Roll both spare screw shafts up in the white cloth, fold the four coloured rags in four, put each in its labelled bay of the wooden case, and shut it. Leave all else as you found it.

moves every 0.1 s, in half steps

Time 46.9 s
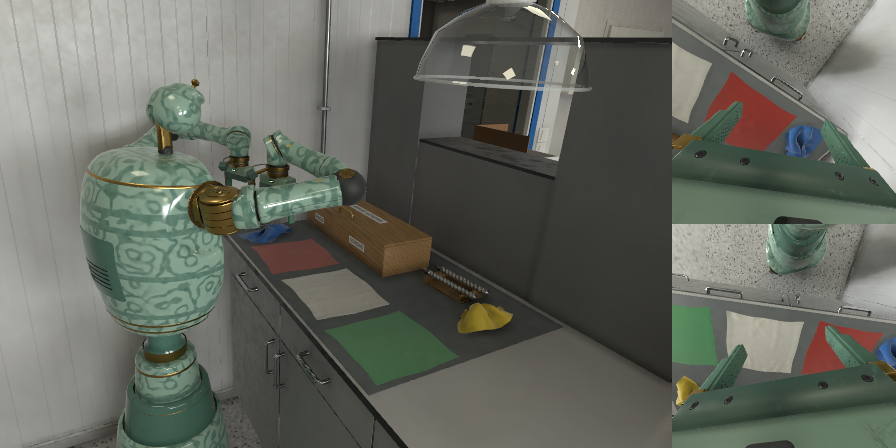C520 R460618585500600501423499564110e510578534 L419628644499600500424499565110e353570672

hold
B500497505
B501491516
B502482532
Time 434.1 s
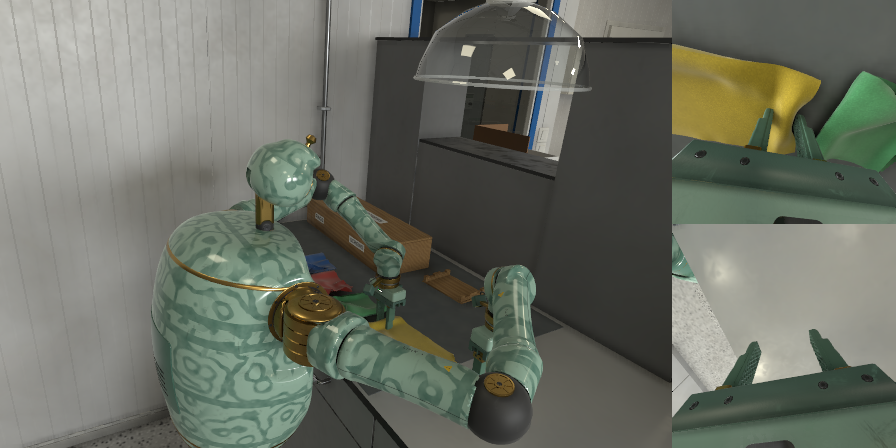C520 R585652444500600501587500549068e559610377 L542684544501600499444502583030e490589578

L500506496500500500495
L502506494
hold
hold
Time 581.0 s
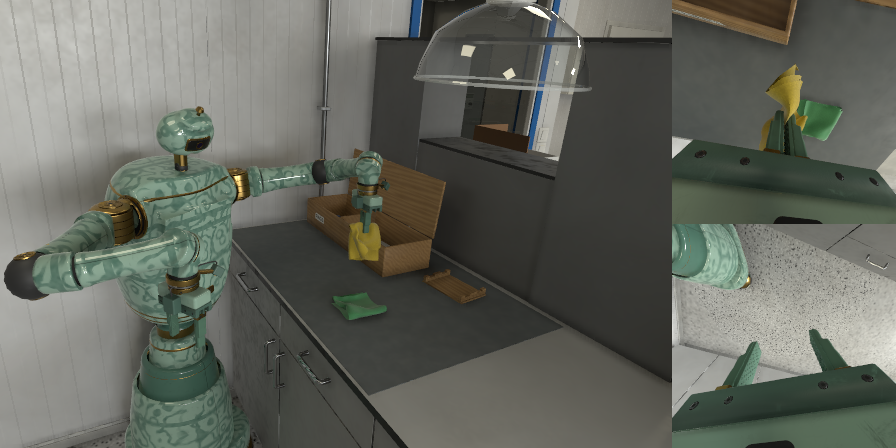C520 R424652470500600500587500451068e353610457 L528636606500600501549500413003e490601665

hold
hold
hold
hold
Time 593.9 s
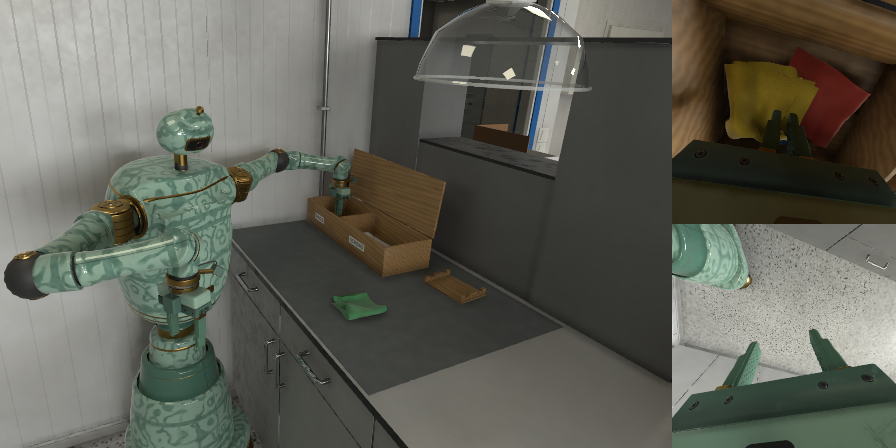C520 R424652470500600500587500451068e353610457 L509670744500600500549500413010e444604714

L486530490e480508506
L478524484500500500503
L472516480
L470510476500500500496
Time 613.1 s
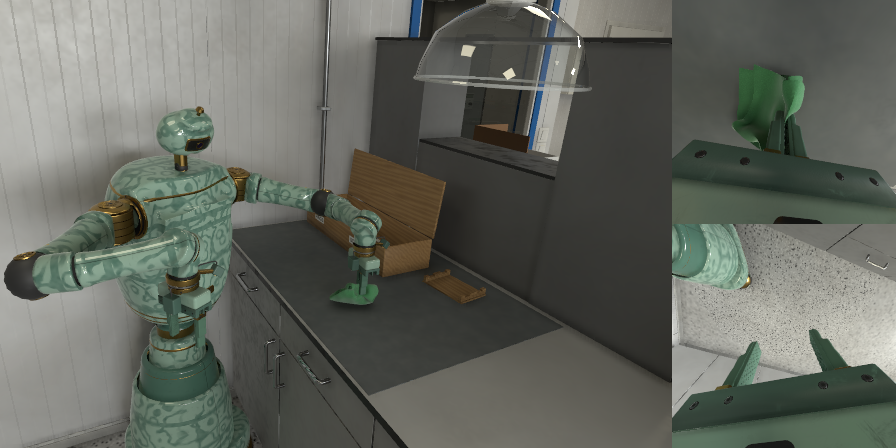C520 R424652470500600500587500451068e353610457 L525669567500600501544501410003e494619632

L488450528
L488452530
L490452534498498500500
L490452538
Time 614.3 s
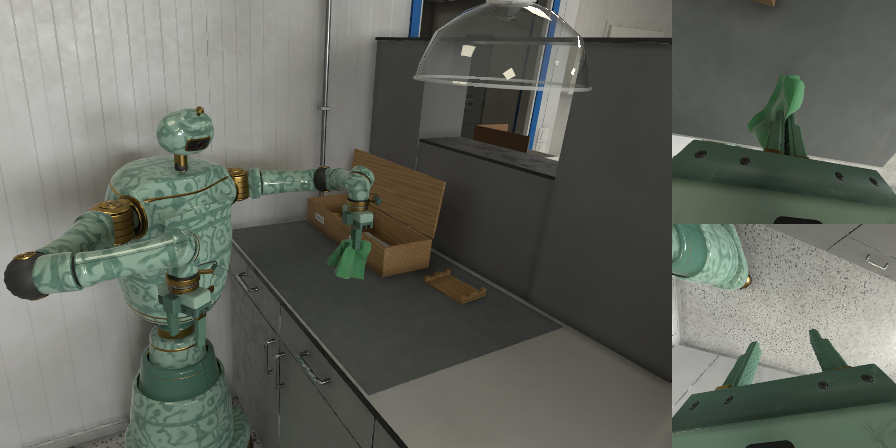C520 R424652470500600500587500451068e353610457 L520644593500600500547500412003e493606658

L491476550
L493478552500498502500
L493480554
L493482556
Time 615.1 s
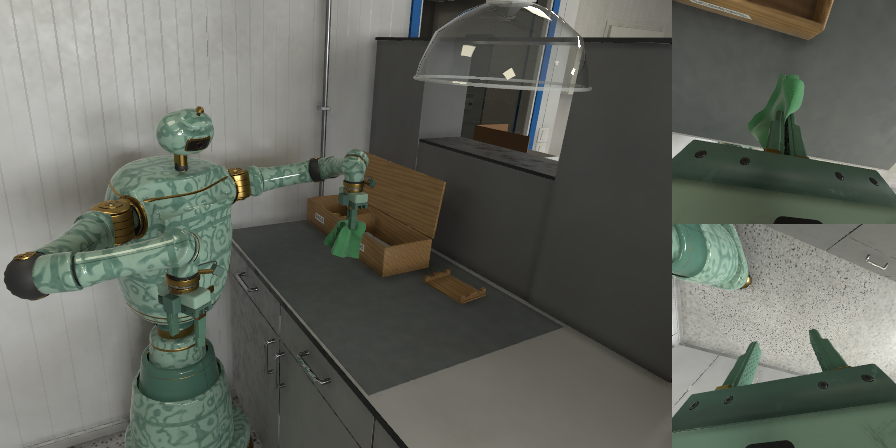C520 R424652470500600500587500451068e353610457 L517636616500600500549500413003e485602677

L494496532
L496496522
L498498512
hold
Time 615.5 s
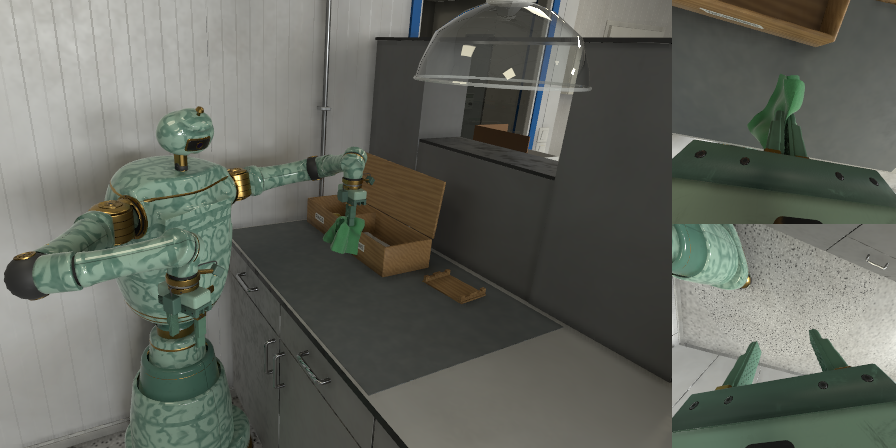C520 R424652470500600500587500451068e353610457 L516636621500600501549501413003e483602681

hold
hold
L496494512
L492490528
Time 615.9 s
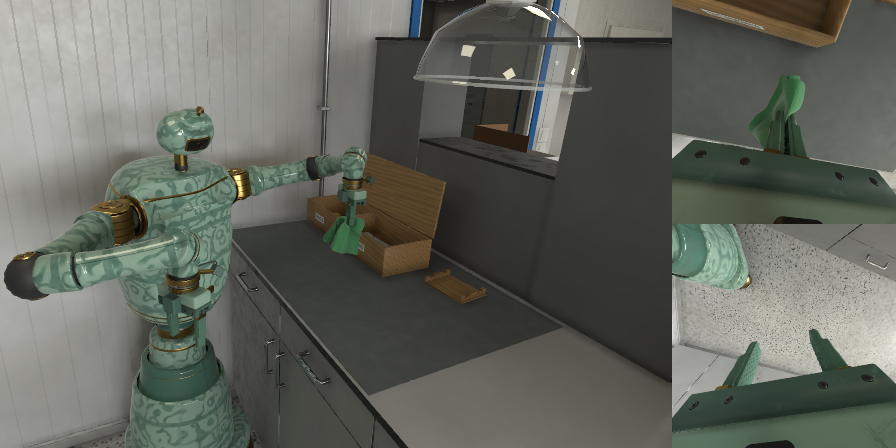C520 R424652470500600500587500451068e353610457 L516635622500600501549501413003e483602682

L488486544
L487484556
L485482564
L485480570
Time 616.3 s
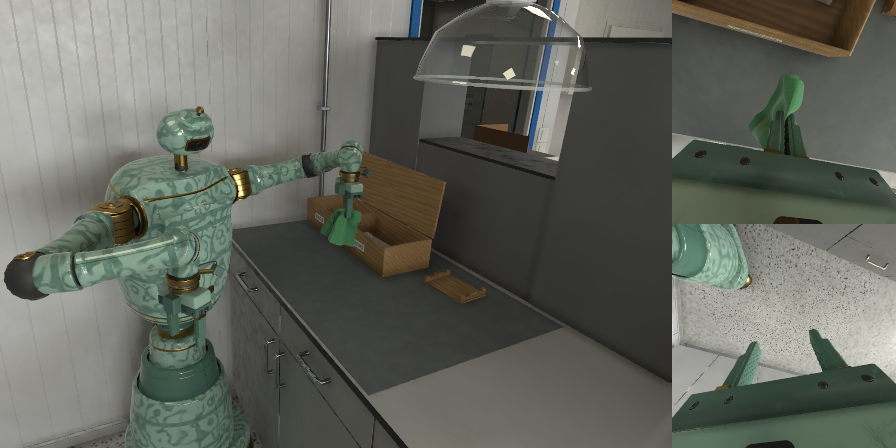C520 R424652470500600500587500451068e353610457 L514633631500600501549501413003e477602690

L485482572500500500500
L485486572
L487488572500500500500
L489490572
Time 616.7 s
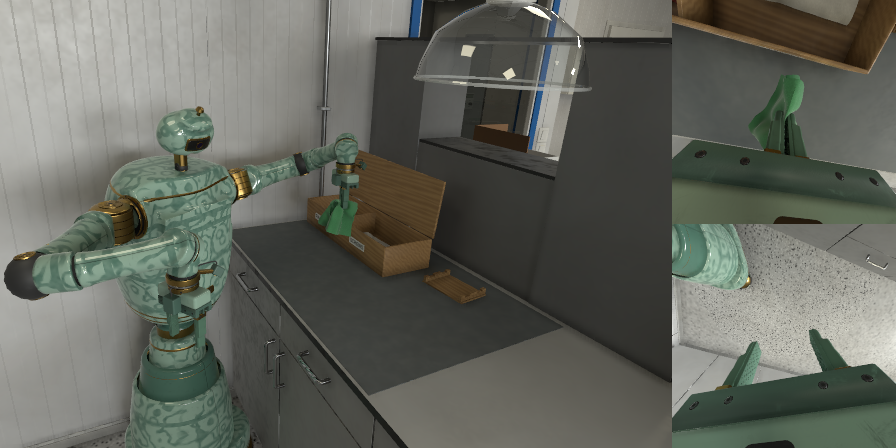C520 R424652470500600500587500451068e353610457 L510629648500600500549500413003e468603699

L491490574
L491492570
L495494550
L496496530
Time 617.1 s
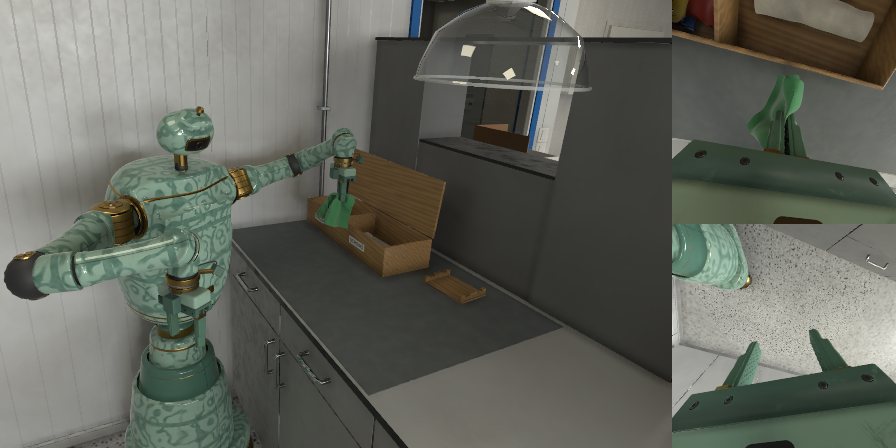C520 R424652470500600500587500451068e353610457 L509628661500600499549499413003e461606705

L498498522
L498498522
L498498522
L498496522
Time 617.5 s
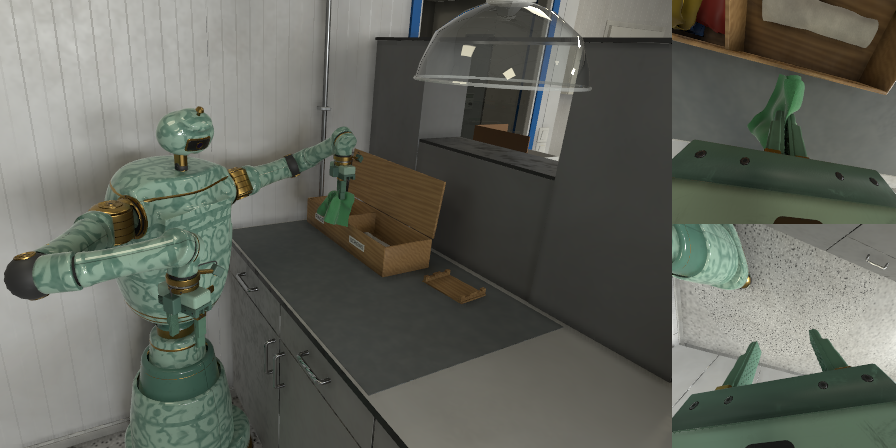C520 R424652470500600500587500451068e353610457 L508627666500600500549500413003e459607706

L498496528
L496494546
L495494566
Re500500498 L495494574e456478520
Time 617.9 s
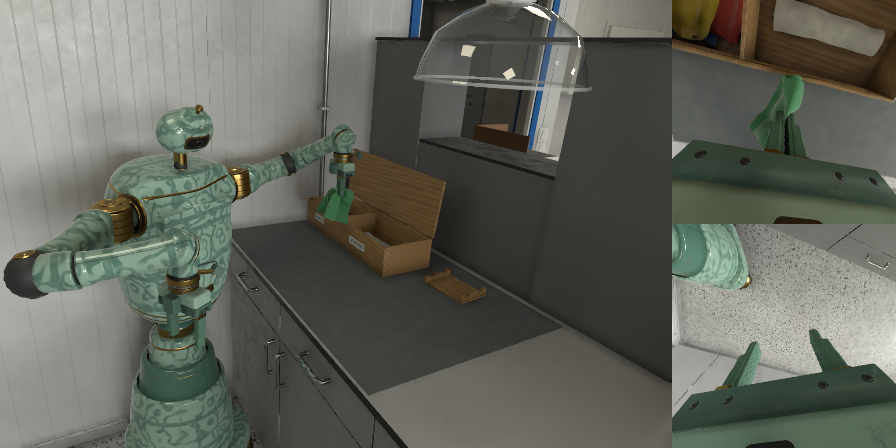C520 R424652470500600500587500451068e353609457 L508626676500600500549500413003e454606709

L495494576e456472518
L495492576e456470516
L495492576e462470512
L495496574e462474510
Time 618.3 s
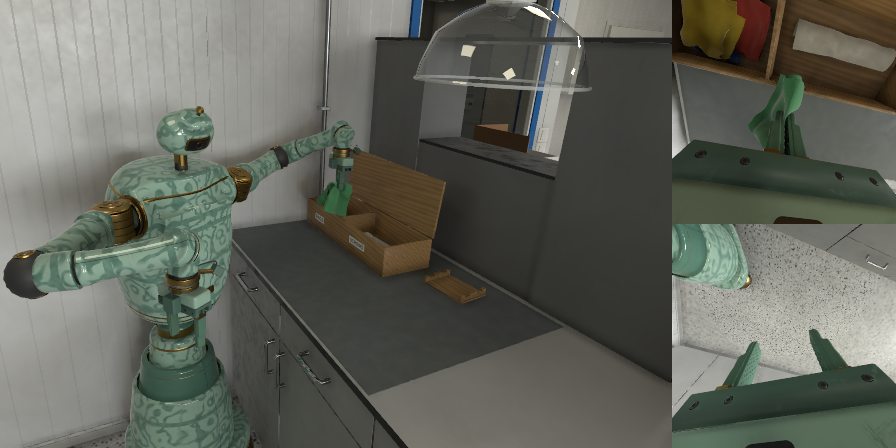C520 R424652470501600500587500451068e353609457 L507625693500600499549500413003e445600713

L497500576e466470506
L497498576e470468504
L495498576e478476502
L495500578502500498500
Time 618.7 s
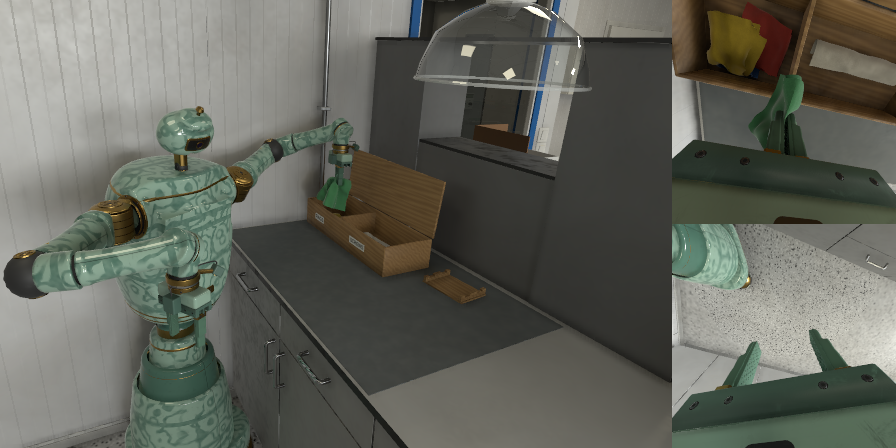C520 R424652470501600500587500451068e353609457 L506625709500600499549499413003e439594714

L497502580
L497500580502500500500
L497500578
L497500578
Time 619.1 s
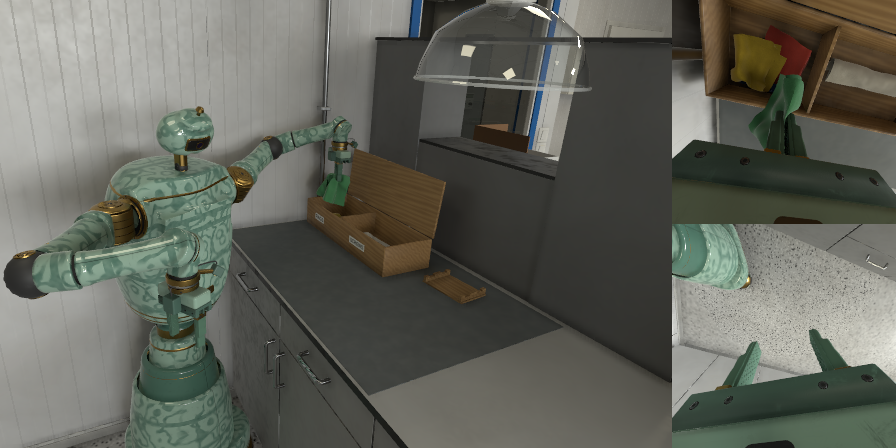C520 R424652470500600500587500451068e353609457 L506625724500600500549500413003e438591714

L497502576
L495504572
L495504564
L495510558
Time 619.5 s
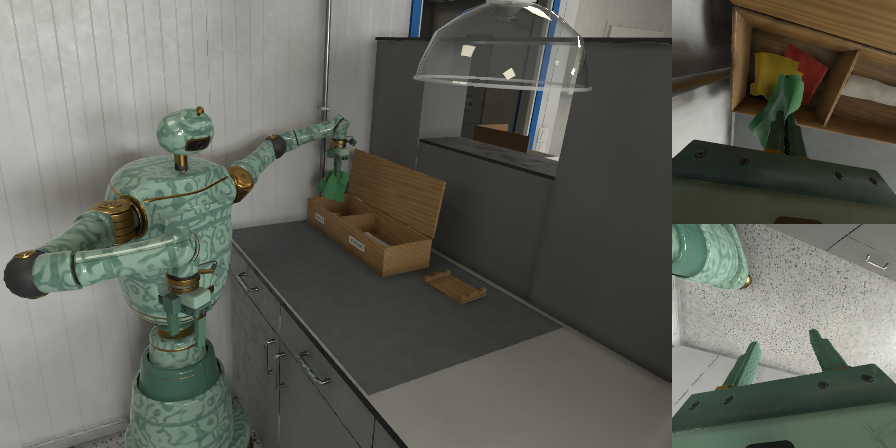C520 R424652470500600500587500451068e353609457 L505626742500600499549500413003e442590712

L495520552
L494534542
L494542532
L496538522e506528504
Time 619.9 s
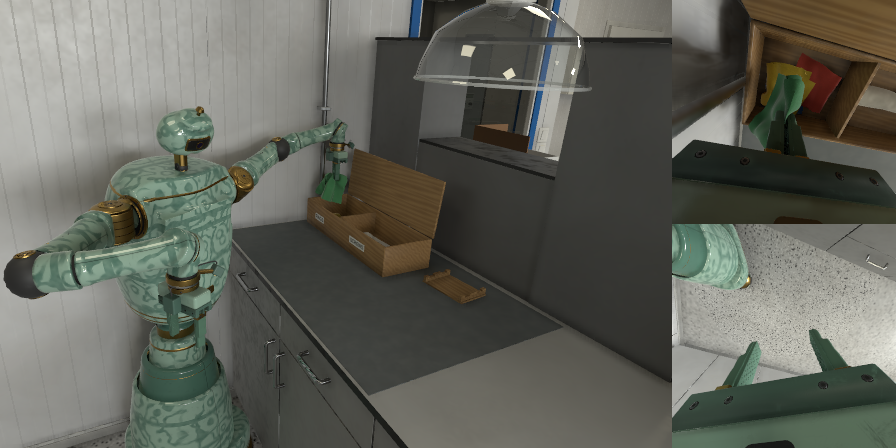C520 R424652470500600500587500451068e353609457 L504631750500600500549500413003e445593711

L496524514
L498512504
hold
hold
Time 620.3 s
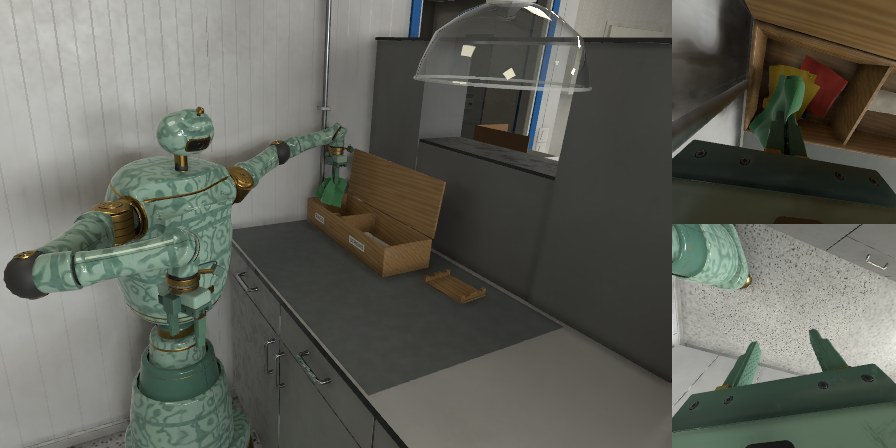C520 R424652470500600500587500451068e353609457 L504636753500600500549500413003e446596712

hold
hold
hold
hold
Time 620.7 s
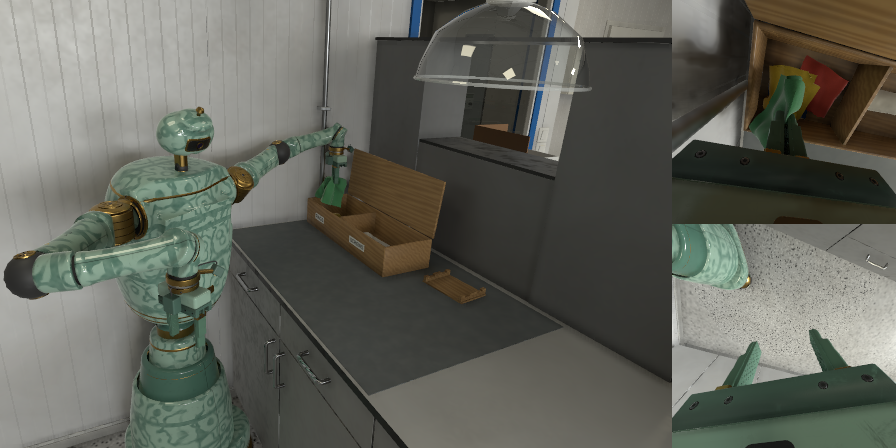C520 R424652470500600500587500451068e353609457 L504636753500600500549500413003e446596712

hold
hold
hold
hold
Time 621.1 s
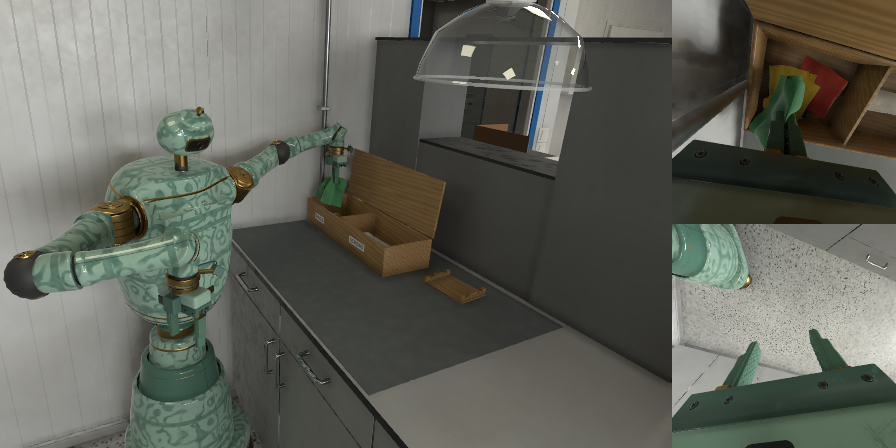C520 R424652470500600500587500451068e353609457 L504636753500600500549500413003e446596712

hold
hold
L500506502
L502514502
L502522502
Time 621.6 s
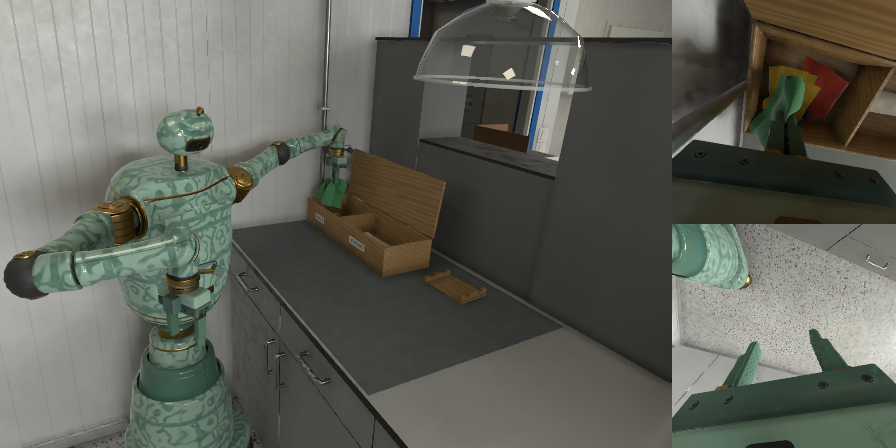C520 R424652470500600500587500451068e353609457 L504637753500600500549500413003e446596712

L502528502
L502532500
L502534500
L502532500
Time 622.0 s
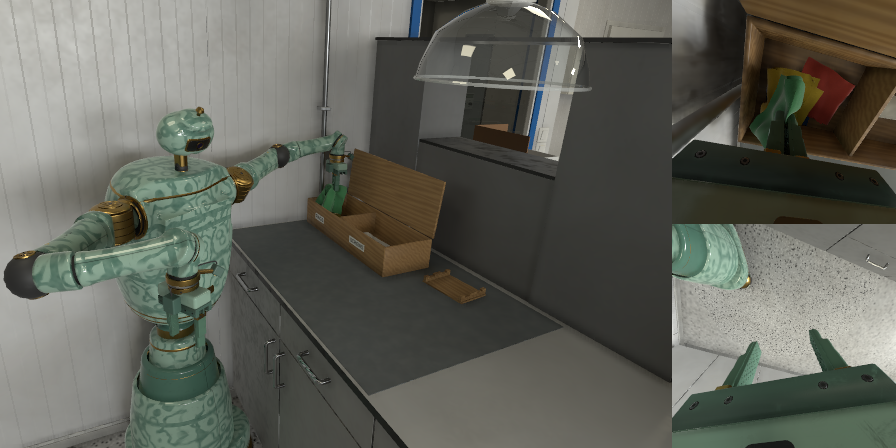C520 R424652470500600500587500451068e353609457 L504644753500600500549500413003e445599713

L502530498
L506528492
L508526484
L510526480
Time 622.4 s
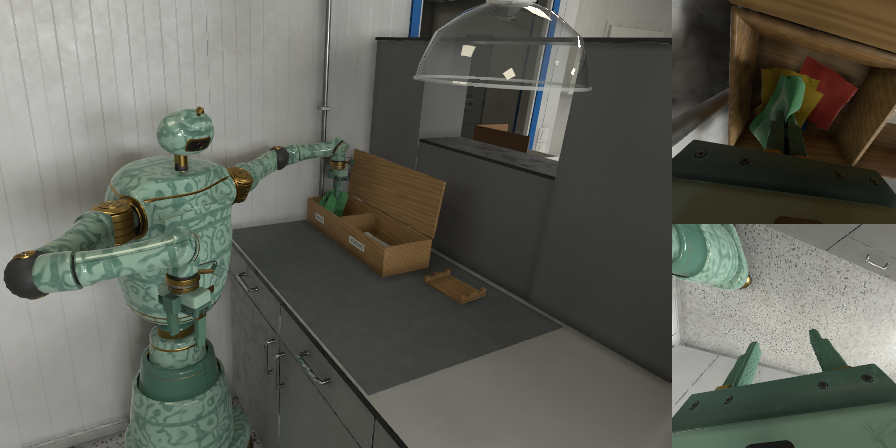C520 R424652470500600500587500451068e353609457 L506651751500600500549500413003e444601713

L512526478
L512524478
L512524478
L512524480
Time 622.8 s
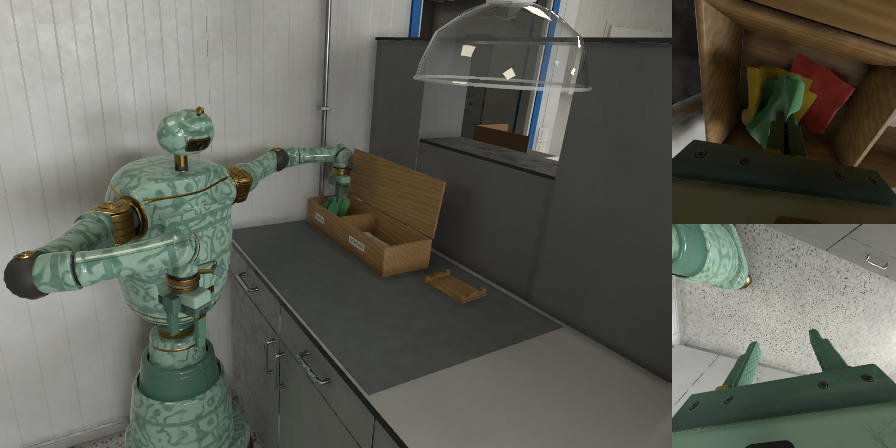C520 R424652470500600500587500451068e353609457 L509657746500600500549500413003e444603714

L512524480
L512524478
L512522478
L512522476
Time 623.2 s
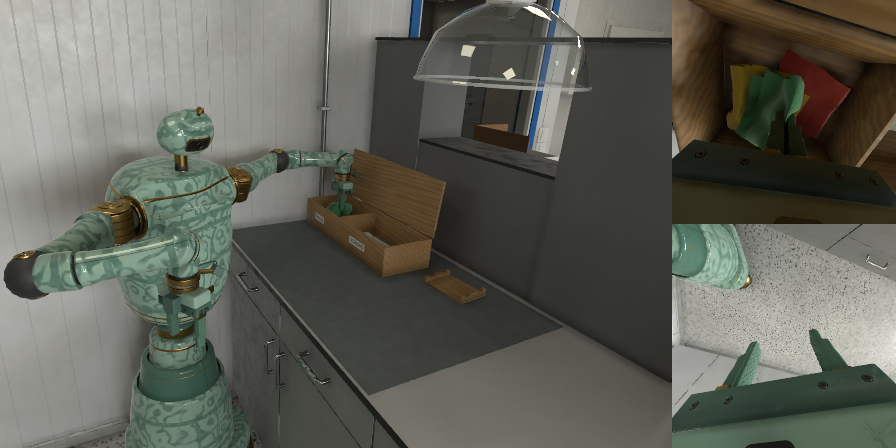C520 R424652470500600500587500451068e353609457 L511663741500600500549500413003e444604714

L512524476
L514522478
L514522478
L512522476
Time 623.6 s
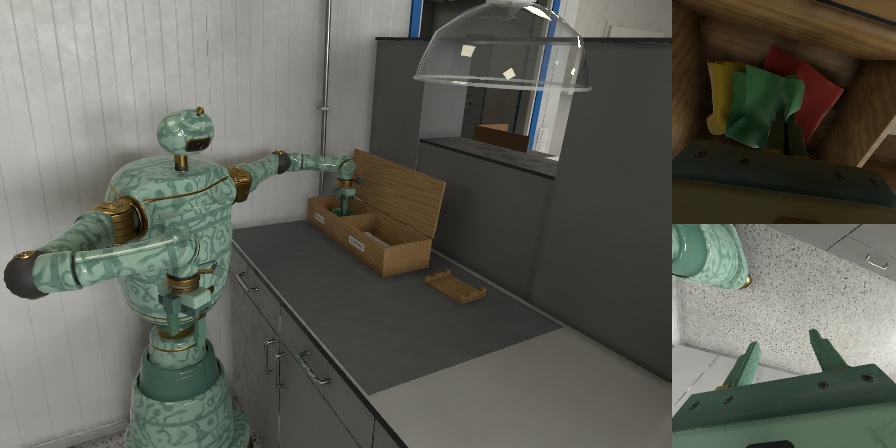C520 R424652470500600500587500451068e353609457 L514668736500600500549500413003e446606713

L512522476
L514520476
L514518476
L512516478
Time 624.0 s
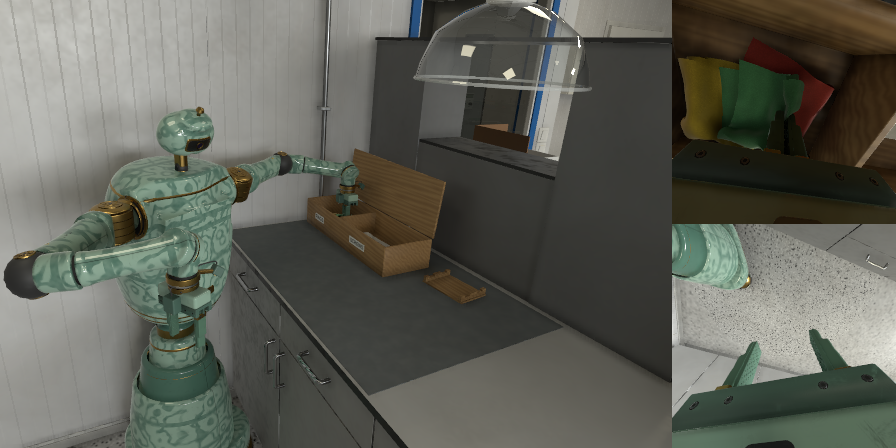C520 R424652470500600500587500451068e353609457 L517672732500600500549500413003e448607712

L510512482
L508508486
L506506490
hold
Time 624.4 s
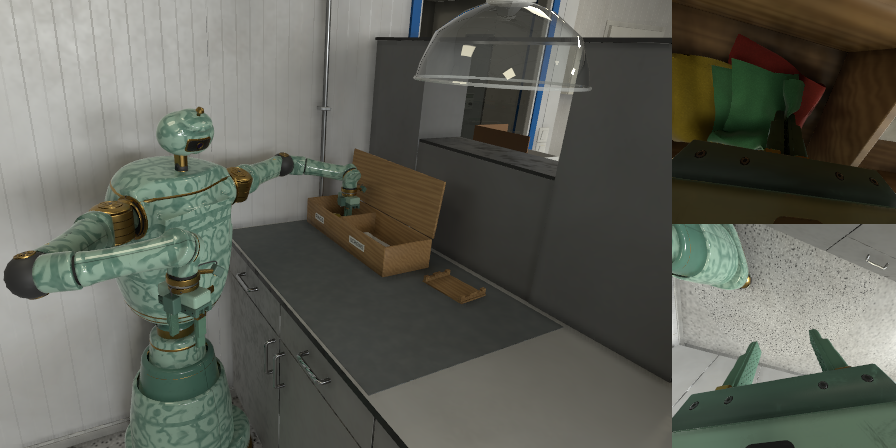C520 R424652470500600500587500451068e353609457 L519674728500600500549500413003e449607712

hold
hold
L500498498500498500507
L500498496500498500518
L500498496
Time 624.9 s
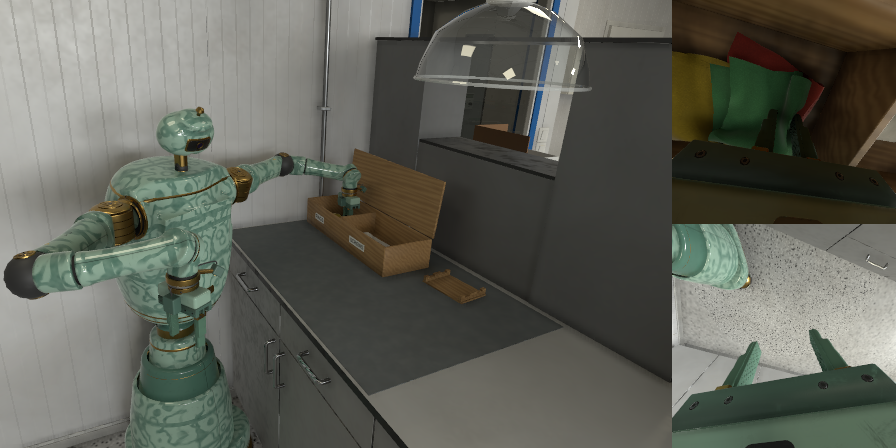C520 R424652470500600500587500451068e353609457 L519674728500600500549500413021e449607712

L500498496500500500510
L502498496
L502500496
hold
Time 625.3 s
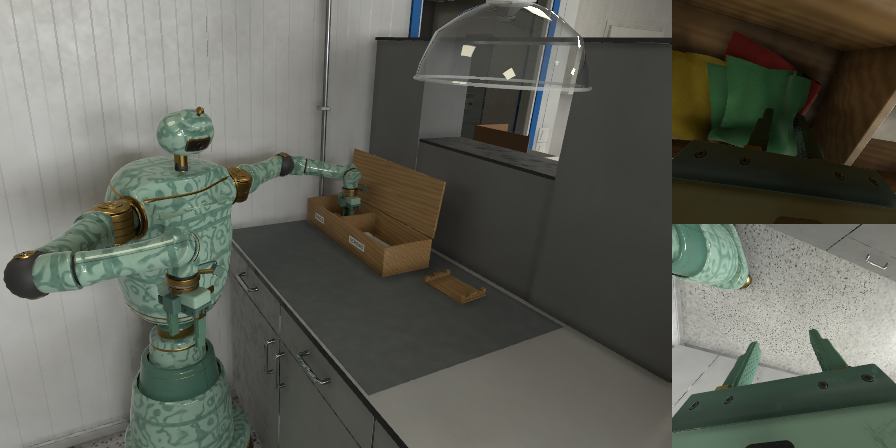C520 R424652470500600500587500451068e353609457 L519674727500600500549500413031e449607712

hold
hold
hold
L500488498
L500474498
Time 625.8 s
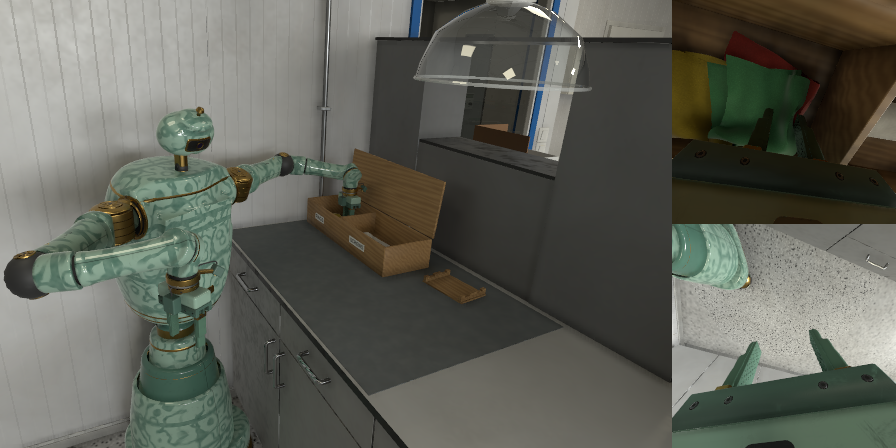C520 R424652470500600500587500451068e353609457 L519672726500600500549500413031e449607712

L500462500
L498454500498502500500
L498448500e496500502
L498446500
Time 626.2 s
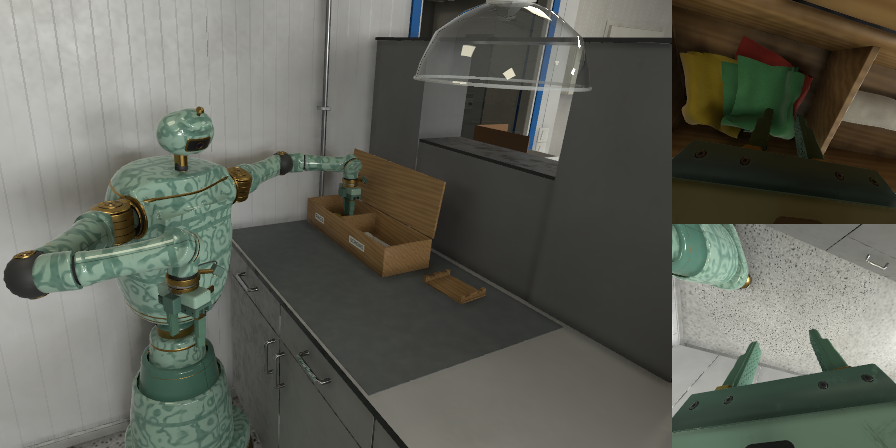C520 R424652470500600500587500451068e353609457 L519662727500600499549499413031e448606712

L496446502
L490448506
L486446510
L482446512
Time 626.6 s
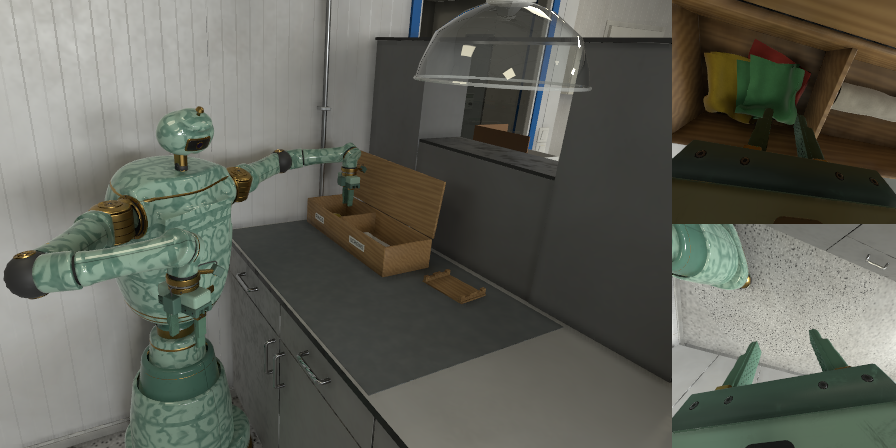C520 R424652470500600500587500451068e353609457 L517651728500600499548499413031e447605713

L478446514
L476450516
L478456516
L480462514
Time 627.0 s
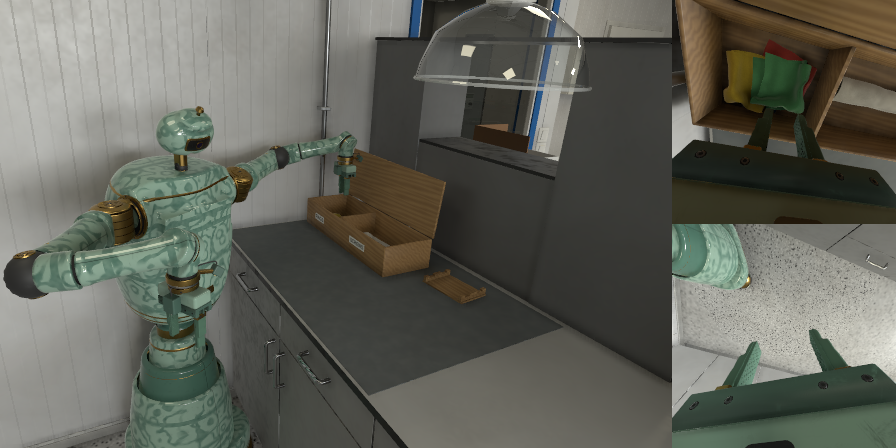C520 R424652470500600500587500451068e353609457 L512640732500600499549499413031e444601713

L484472512
L488482508
hold
L498498502
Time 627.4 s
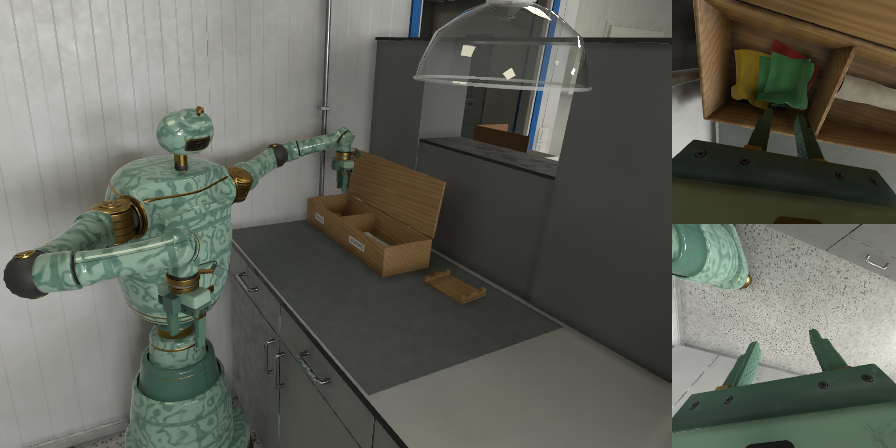C520 R424652470500600500587500451068e353609457 L510637733500600499549499413031e443599714

hold
hold
L502496496502506500500e504506500
L504492494504512498500
L506488492504518498500
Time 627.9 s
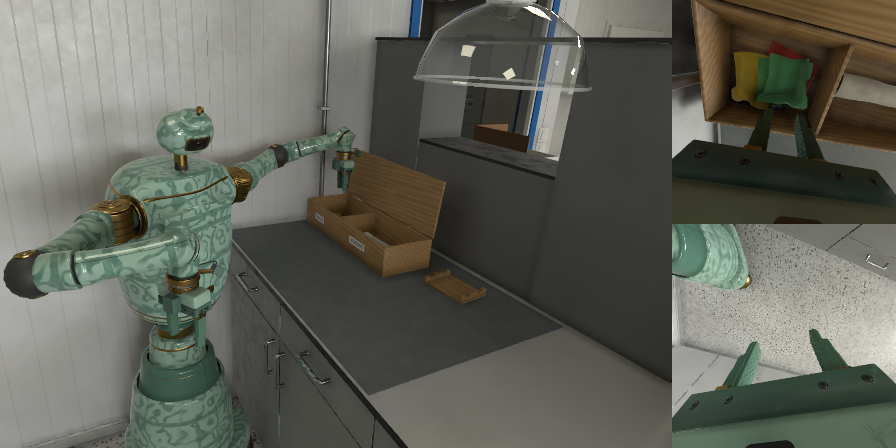C520 R424652470500600500587500451068e353609457 L511636732501600501545500410031e443600714

L508484490504522498503
L510482486506526498500
L512482486508528496500
L512480488508528496500
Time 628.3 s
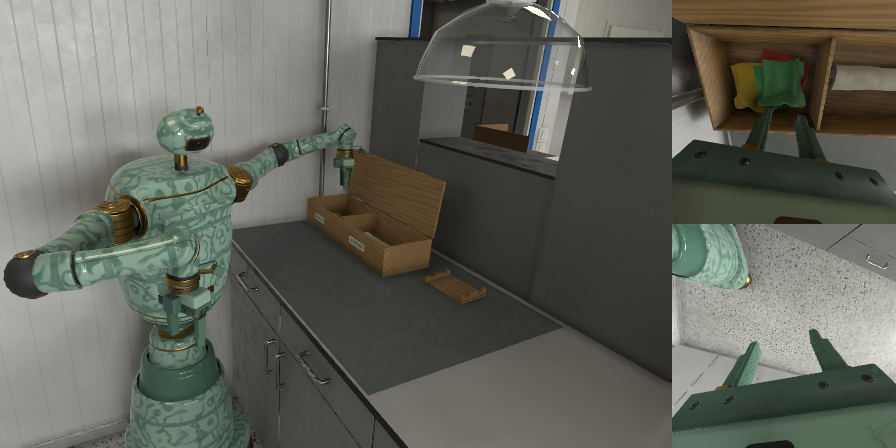C520 R424652470500600500587500451068e353609457 L513633730503600505527504404034e443598713

L512480486506530496504
L512482486506530496500
L512482486506528498500
L512480486508528498500
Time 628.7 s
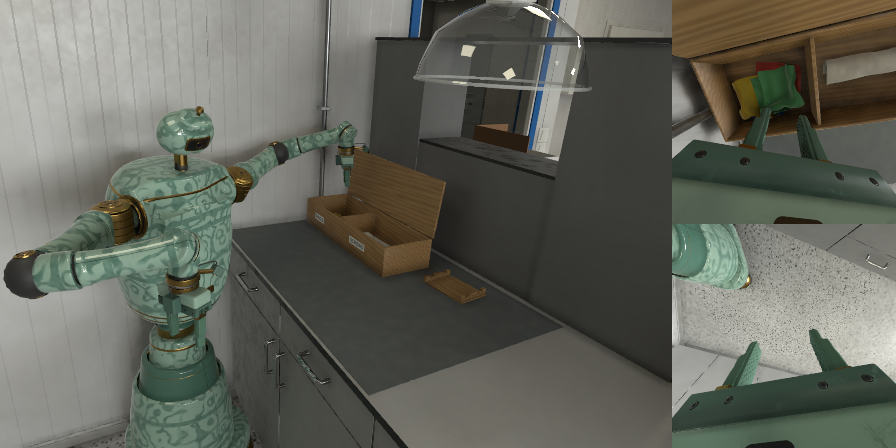C520 R424652470500600500587500451068e353609457 L516629727507599509506508401038e444597713

L514480486508530496504
L512480486506530496500
L512482486506528496500
L512482486506528496500
